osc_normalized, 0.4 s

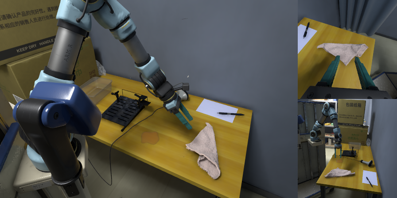R 213 -634 164, -32 -53 -79, -86 51 1, 46. Camera -304 -325 695, 79 -21 -57, -27 -96 -3

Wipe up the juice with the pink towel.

[-0.013, -0.030, -0.480, -0.078, 0.038, -0.027, -0.07]
